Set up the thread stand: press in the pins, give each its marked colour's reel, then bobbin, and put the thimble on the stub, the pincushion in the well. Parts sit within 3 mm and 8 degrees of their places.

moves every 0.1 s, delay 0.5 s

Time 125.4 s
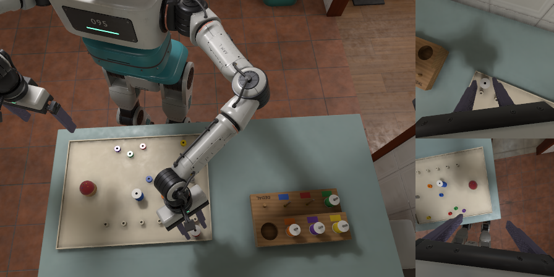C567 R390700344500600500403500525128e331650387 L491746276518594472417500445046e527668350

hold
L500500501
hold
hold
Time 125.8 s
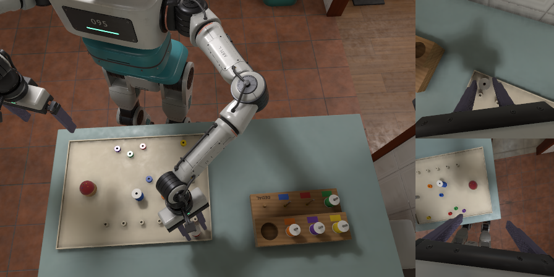C567 R390700344500600500403500525128e331650387 L491750275518594471416500445046e526669350

hold
L503490500
L509480501
L522474505
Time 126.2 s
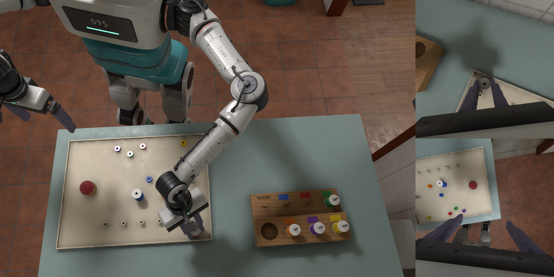C567 R390700344500600500403500525128e331650387 L491750276519594471416500445031e527669350

L536473509500499500500
L544475511e530491524
L548479511500499500500
L549483511
L550484511501499499500
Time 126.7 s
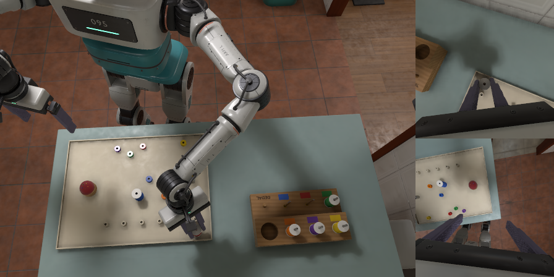C567 R390700343500600500403500525128e331650387 L496743277519594471416500445031e531667353

L550485511501498499500
L550486511
L550486512500499500500
L551486512500499500500
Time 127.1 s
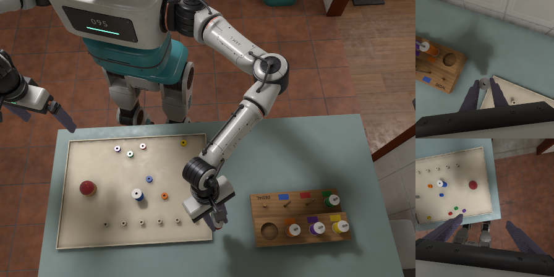C567 R390700344500600500403500525128e331650387 L513734281518594471417499444031e544665364

L551486511
L550487511500499499500
L550488512
L551490512500498499500
